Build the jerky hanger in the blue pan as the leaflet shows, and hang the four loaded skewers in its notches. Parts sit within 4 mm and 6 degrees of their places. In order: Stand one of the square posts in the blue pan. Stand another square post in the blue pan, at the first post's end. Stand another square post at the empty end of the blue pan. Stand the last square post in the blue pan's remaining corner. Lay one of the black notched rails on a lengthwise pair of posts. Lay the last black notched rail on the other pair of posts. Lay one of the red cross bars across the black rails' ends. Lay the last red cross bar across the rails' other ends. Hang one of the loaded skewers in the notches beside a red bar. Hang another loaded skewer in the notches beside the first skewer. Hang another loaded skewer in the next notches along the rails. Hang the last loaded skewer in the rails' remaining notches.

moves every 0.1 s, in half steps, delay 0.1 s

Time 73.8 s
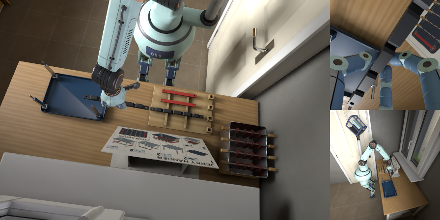C572 R472704317497600501486500401015t500481647i511508645m489509645e505581371

R397474502500500500500
R397478500500500500500
R394482499
R394490497500500500500
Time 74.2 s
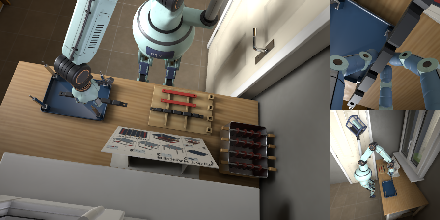C572 R450699318498600500486500401015t500481647i511508645m489509645e495583372

R394498497
R398506496500500500500
R406510496
R429510498
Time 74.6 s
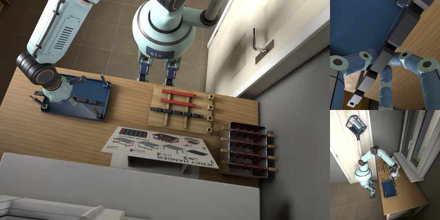C572 R427699317499600500486500401015t500481647i511508645m489509645e483591369

R454508498
R479504499
hold
hold
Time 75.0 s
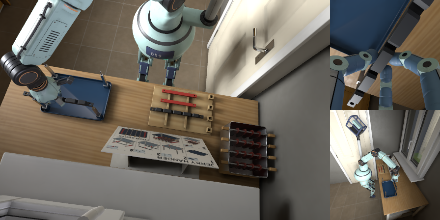C572 R418700317499600500486500401015t500481647i511508645m489509645e476597368

hold
hold
R502504499
R502510499499498498500
R502514499
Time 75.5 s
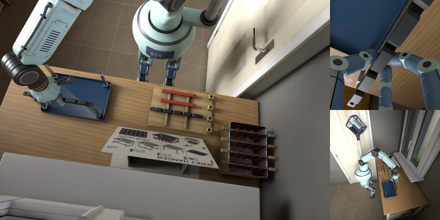C572 R418700317499600500486500401015t500481647i511508645m489509645e476597368

R500518500
R500520500
R500520500
R500522500
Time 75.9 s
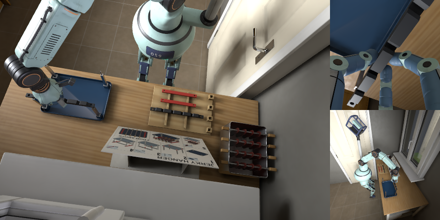C572 R419704317500600500487500401015t500481647i511508645m489509645e475599367

R501524502
R500524500
R500518500
R500512500
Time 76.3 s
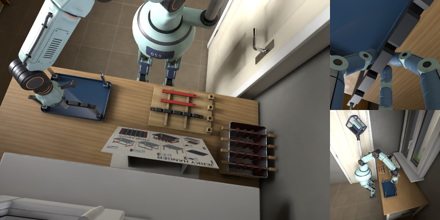C572 R419709317500600500487500401015t500481647i511508645m489509645e474601366

R500508500
R500506500
hold
hold
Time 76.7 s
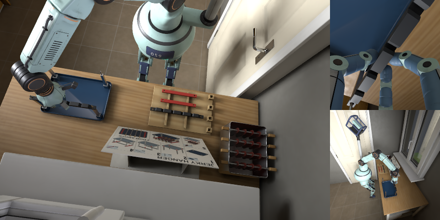C572 R419711317500600500487500401015t500481647i511509645m489509645e473602366

Rt500504499i498498499m502498499
R500498500t500499500i500499500m501500500
R500480500t500498500i502501500m498501500
R504462501t500496500i504502500m496502500
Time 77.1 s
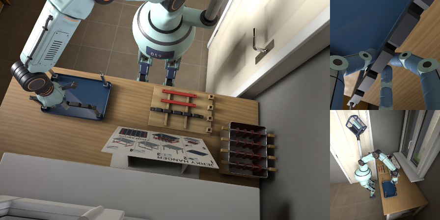C572 R419711317500600500487500401016t500479647i511509645m489509645e473602366

R519446501t500491499i512506500m489505500
R539440500t500488499i515507501m486506501
R568448499t500491499m488505501
R589464502t500496500i508503501m492503501
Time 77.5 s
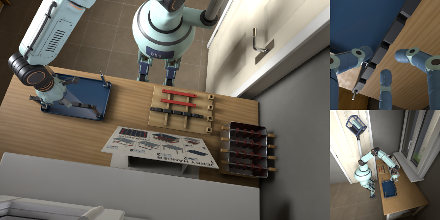C572 R425699317499600500487500401039t500469646i522514646m478514646e478595368

R602482502
R604498502
R604512502t500501500
R604520502
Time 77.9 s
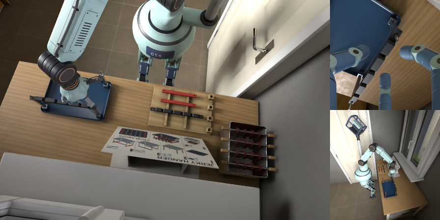C572 R447697317499600500487500401047t500467647i527516646m473516646e491585372

R602526502
R602530502
R602534502
R600536503
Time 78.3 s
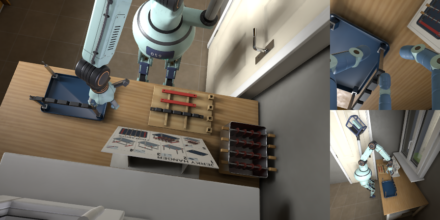C572 R469703318499600500487500401047t500468647i527516646m473516646e501581372

R598538501
R598540501
R598542503
R596542504
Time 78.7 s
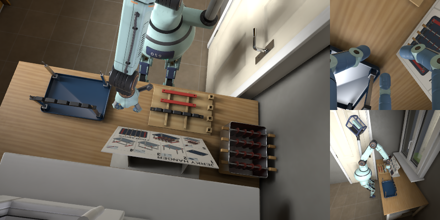C572 R491711318499600500487500401047t500468647i527516646m473516646e509581369

R596542504499502498500
R598542501
R598542501
R598542501
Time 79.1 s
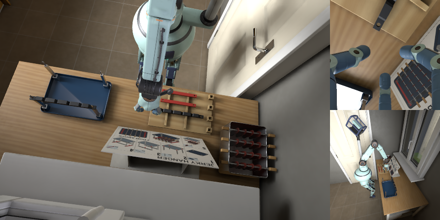C572 R512721318500600500486500401047t500468647i527516646m473516646e517583363

R598542503
R596542504
R592540503
R583536501
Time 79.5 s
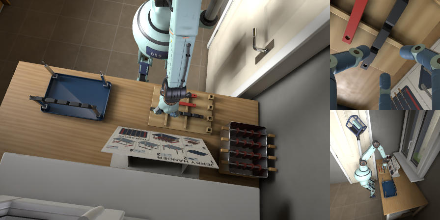C572 R533730319500600500486500401047t500468647i527516646m473516646e528588357

R565528502500500500500
R542518502
R521510501
R506502500
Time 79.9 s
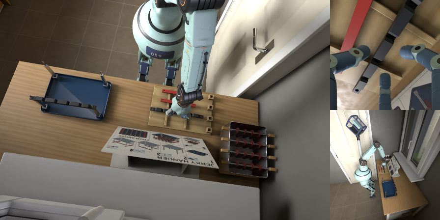C572 R546735319499600500486500401047t500468647i527516646m473516646e537593353

hold
hold
R499512498t500506500i495497500m504497500
R499524498t500512500i490494500m509494500
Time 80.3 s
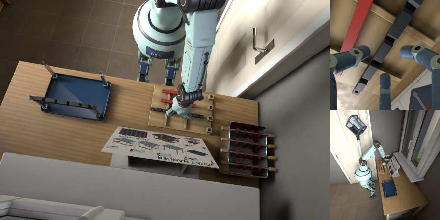C572 R546736319500600500486500401047t500468647i527516646m473516646e537593352

R498532501t500512500i490494500m509494500
R498532501t500511500i490494500m510495500
R500522500t500502499i497498499m503499499
R500508500t500505498i494496497m506497497
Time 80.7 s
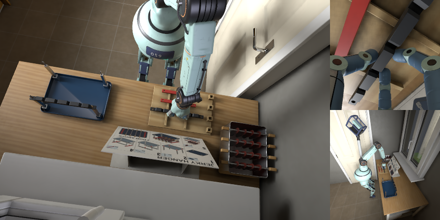C572 R546742319500600500486500401023t500481647i517510647m483510646e538598349

Rt500506497i494496496m505496497
Rt500507497i494495497m505495497
R500500500i496496498m504496498
Rm503496499
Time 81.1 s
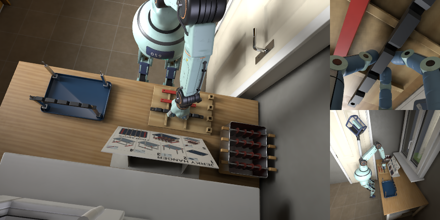C572 R546742319500600500486500401019t500481646i513509645m485510645e538599348

Ri498496499
Ri498495499m502495499
R500498500
R500488500
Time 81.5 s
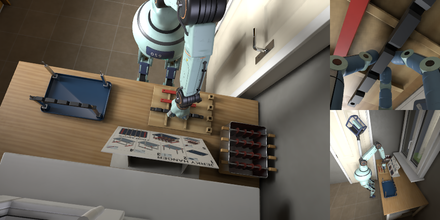C572 R546742319500600500486500401019t500481646i514509645m485509645e538599348

R496476501
R479470506t500506498i496496498m505497498
R458466513
R435462519
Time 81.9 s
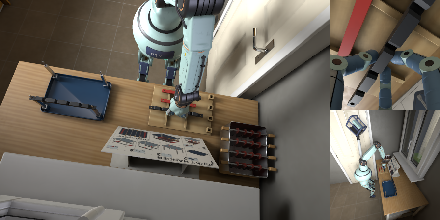C572 R543737320500600500486500401018t500481646i513509645m486509645e536595351

R418458526
R410456528m501496498
R408456528
R408458526
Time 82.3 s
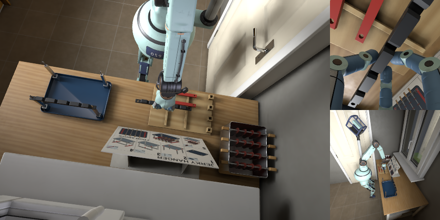C572 R525728325500600499486500401017t500481646i513509645m487509645e526587358

R408458526500500500500m503497498
R406458529
R408458528
R408458528
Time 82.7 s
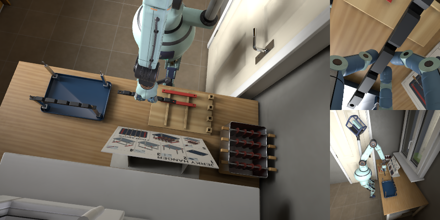C572 R505719331501600499486499401017t500481646i512509645m487509644e515580368

R406458527
R403460525
R403460525
R405462525
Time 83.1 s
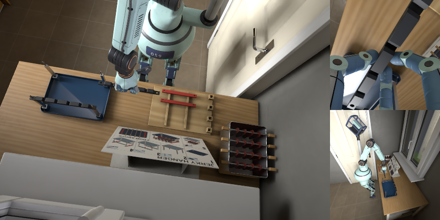C572 R484710338501600499486499401017t500481646i512509645m488509644e508575378

R405462525
R405464525
R401466526
R399472526
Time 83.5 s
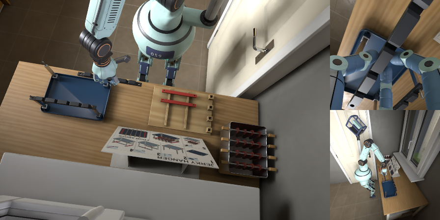C572 R464702344500600499486499401017t500481646i512509645m488509644e503574384

R400480528500500500500
R400488530
R400496530m502496499
R405504531
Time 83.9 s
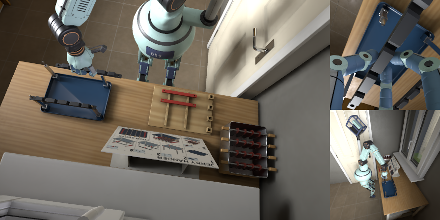C572 R442698350501600499486499401017t500481646i512509645m488509644e494575387

R415508530
R434510523
R456508515
R479504507
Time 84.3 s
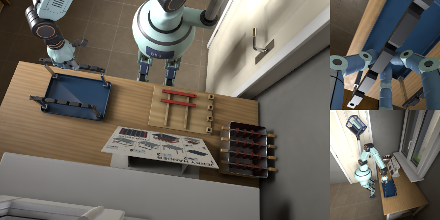C572 R425700356501600499486500401017t500481646i512509645m488509644e483580387

hold
hold
hold
R500504500
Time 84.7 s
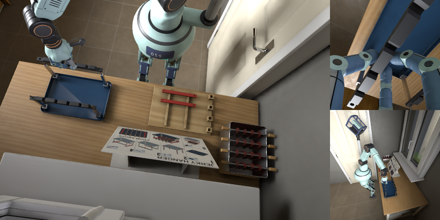C572 R424700357500600500486500401017t500481646i512509645m488509644e482581387

R501510502500498500500
R501516502
R500518500
R500518500
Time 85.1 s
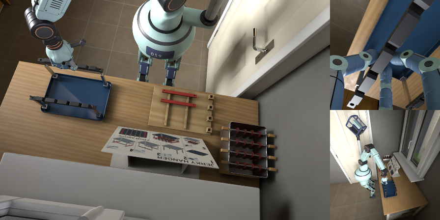C572 R424703357500600500487500401017t500481646i512509645m488509644e481582387

R500520500
R500524500
R500526500
R500522500
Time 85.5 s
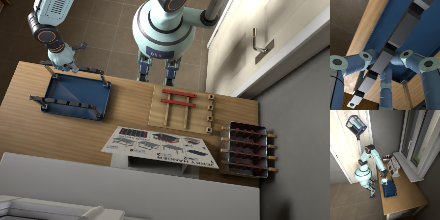C572 R424708357500600500487500401017t500481646i512509645m488509644e479584385

R502518499
R502514499
R500510500
hold
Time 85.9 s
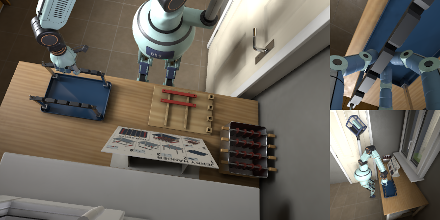C572 R424711357500600500487500401017t500481646i512509645m488509644e477586384

hold
hold
Rt500503499i498498499m501498499
R500496500t500501500i499500500m501500500
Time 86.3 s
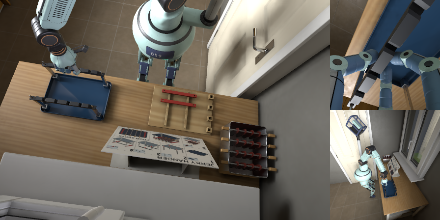C572 R424712357500600500487500401017t500481646i512509645m488509644e476586384

R500480500t500498500i502501500m498501500
R502462499t500496500i504502500m496502500
R518448497t500489499i512505500m489505500
R540444494t500488500i513506501m487506502
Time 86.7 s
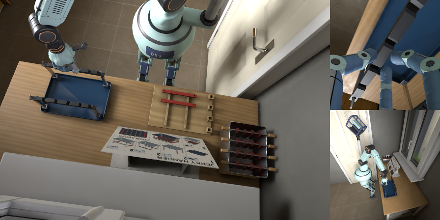C572 R424706357500600500487500401022t500478647i514511645m485511644e479584385

R567454487t500492500i511505501
R589470483
R599490483i503501501m497501501
R601508482
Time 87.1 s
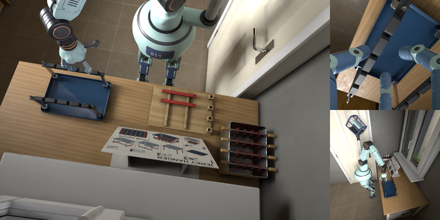C572 R440697354500600499487499401046t500468647i526516646m474516646e491576388

R600520480
R598528481m499500500
R598532481
R598534481
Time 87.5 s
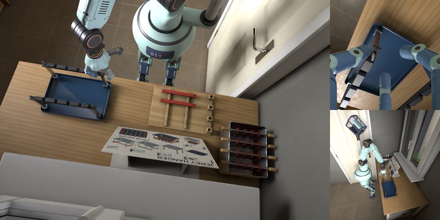C572 R462702350500600500487500401047t500468647i527516647m473516647e501573388

R597536483
R597536483
R596538481500500500500
R596538481
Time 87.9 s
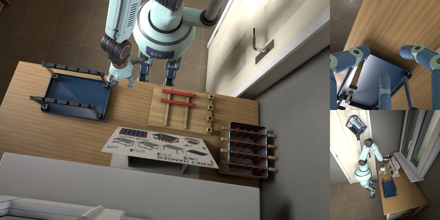C572 R483710345500600500487500401048t500468647i527516647m473516647e507573383

R596538481
R596538481
R594538482
R594538480
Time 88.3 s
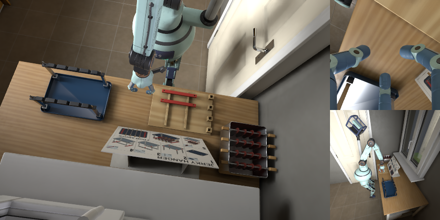C572 R504719341499600500487500401048t500468647i527516647m472516647e513576375

R594538480
R596540479
R596540481
R594540482500500500500
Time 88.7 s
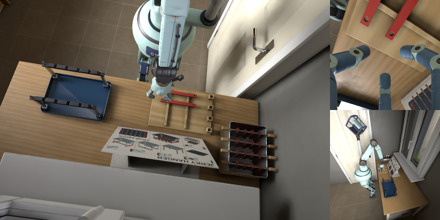C572 R525727337500600500487500401048t500468647i527516647m472516647e523581365

R590540481
R584538482
R563528488
R542518493
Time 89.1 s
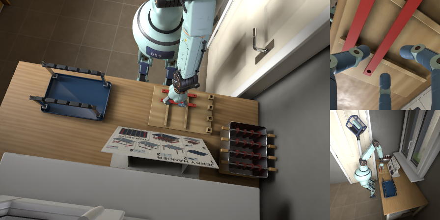C572 R544735333499600500487500401048t500468647i527516647m472516647e536589357

R520510497
hold
hold
hold
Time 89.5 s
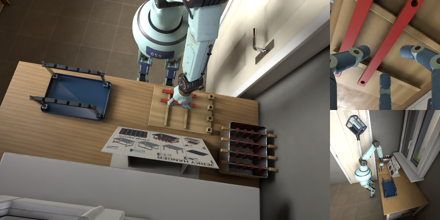C572 R548737332500600500487500401048t500468647i527516647m472516647e539591355

R500510500t500512500i489493500m511494500
R500522500
R500530500t500512500i489493500m511493500
R500532500t500502499i497498498m503498498
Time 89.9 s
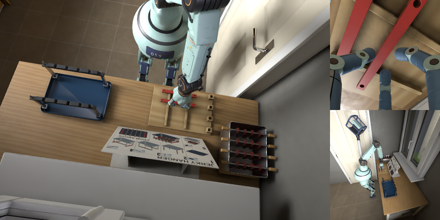C572 R548740332500600500487500401028t500478647i519511647m481512647e540593353

R500520500t500506498i493496497m507496497
Rt500507497i492495496m508495496
hold
Rm505496498
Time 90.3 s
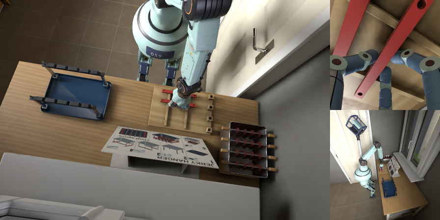C572 R548743332500600500487500401018t500481646i513509645m487509645e540596350

Rt500507497i497496498m502496498
R500500500500502500500i498495498
Rm501496499
hold
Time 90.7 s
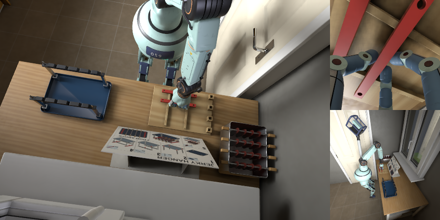C572 R548743332500600500486500401017t500481646i512509645m488509644e540596350

hold
R500488500
R496476499500498500500i499495499m501495499
R475470500500492500500
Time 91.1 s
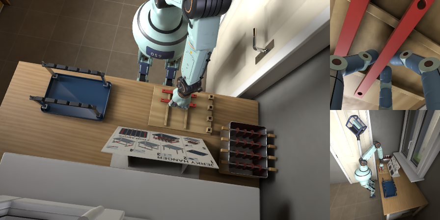C572 R547742332500600500486500401017t500481646i512509645m487509645e540596351

R451466502500486500500t500506498i497496498m504496498
R426462503500478500500
R410458503500474500500
R403456500500472500500
